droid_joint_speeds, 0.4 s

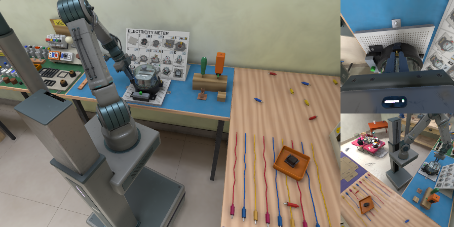R joints -59 28 -22 115 -11 47 -59, 422 219 89, 9 -33 -94, 96 27 0, 8. Torso joints 456. Base. Camera -325 -520 824, 58 38 -72, 50 -87 -6

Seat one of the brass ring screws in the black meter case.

[0.01, 0.02, 0.00, -0.02, 0.00, 0.00, -0.01, 0.94, 0.000, 0.000, 0.000, 0.000]
